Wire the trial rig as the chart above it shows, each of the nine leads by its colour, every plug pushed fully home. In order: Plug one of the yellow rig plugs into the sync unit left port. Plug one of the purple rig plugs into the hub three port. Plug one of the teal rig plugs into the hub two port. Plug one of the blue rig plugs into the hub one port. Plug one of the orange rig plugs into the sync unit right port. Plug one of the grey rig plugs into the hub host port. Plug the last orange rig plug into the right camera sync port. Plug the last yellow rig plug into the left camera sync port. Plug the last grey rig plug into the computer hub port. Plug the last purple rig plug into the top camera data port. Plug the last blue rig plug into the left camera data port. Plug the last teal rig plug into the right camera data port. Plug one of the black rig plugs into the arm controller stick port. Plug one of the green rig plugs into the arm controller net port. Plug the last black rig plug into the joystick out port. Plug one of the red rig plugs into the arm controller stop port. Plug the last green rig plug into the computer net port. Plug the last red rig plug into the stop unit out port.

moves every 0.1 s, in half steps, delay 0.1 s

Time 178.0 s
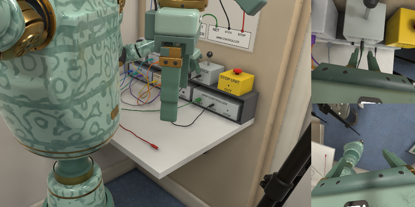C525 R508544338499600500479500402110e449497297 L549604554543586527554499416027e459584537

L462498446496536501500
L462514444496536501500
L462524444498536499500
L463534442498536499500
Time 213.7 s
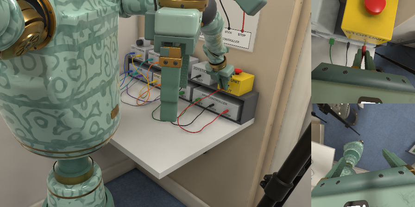C525 R508544338499600500479500402110e449497297 L580613528537587533567500426011e533525456

L509498510
L509500510
L511500512
L514500514
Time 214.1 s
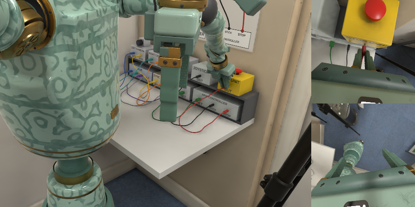C525 R508544338500600500479500402110e449497297 L581613529537587533567500426011e534525458

L517500517
L519498517
L519498517
L517498517
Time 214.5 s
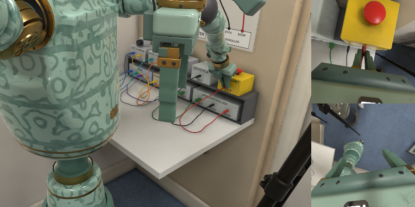C525 R507544338500600500479500402110e449497297 L582613531536588532567500426011e535525461

hold
hold
L516498514504498495500
L511498510
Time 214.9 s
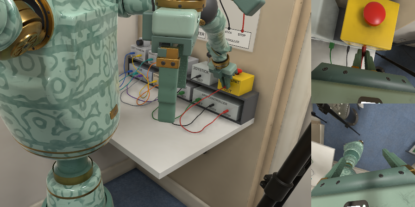C525 R507544337500600500479500402110e449497297 L583613531535588532567500425011e535525461

L503498503
L498498499504500495516e497498490
Le498496493
hold
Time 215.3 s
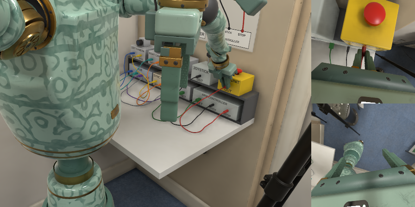C525 R508544338499600500479499402110e449497297 L583612531537587533567500426027e535524459

hold
hold
hold
L491478497494500504500
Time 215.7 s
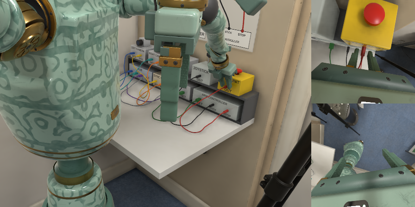C525 R508544338500600500479499402110e449497297 L583612531538586533567500426027e534525459

L480456495488500509510
L461450514483502513500
L443456535479502518511
L424472541479502516500
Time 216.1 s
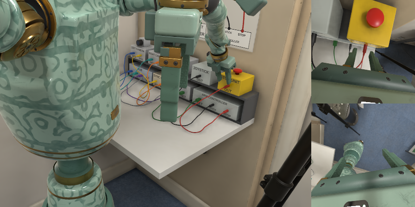C525 R508544338499600500479500402110e449497297 L576604532531592525566498425046e536513465

L410488532485502514504
L403488510492502510500
L401484491e492470493
L405480481501498504500e488472479
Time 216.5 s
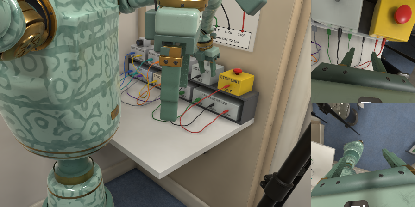C525 R508544338499600500479499402110e449497297 L557600537524596516566496425050e535506469

L409482481502496507500e488478474
L428488487502496507500
L451492495
L475494500
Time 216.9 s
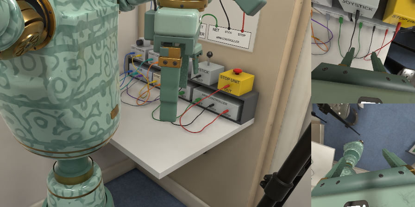C525 R508544338499600500479499402110e449497297 L540597534520596518567500426050e533503465

L492498499499500502500
L498500499
hold
hold
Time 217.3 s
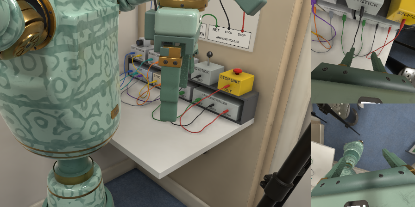C525 R508544338499600500479499402110e449497297 L538597534519597517567500426050e533503465

hold
hold
hold
hold
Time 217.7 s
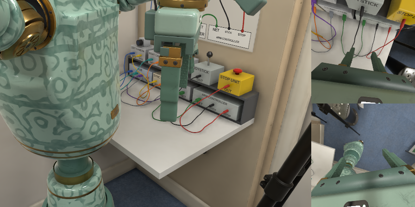C525 R508544338499600500479499402110e449497297 L538597534519597517567500426050e533503465

hold
hold
hold
hold
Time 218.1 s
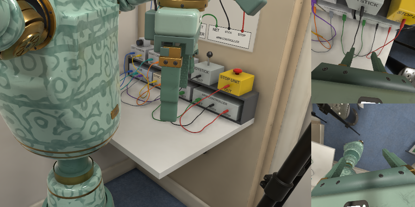C525 R508544338499600500479500402110e449497297 L538597534519597517567500426050e533503465

done
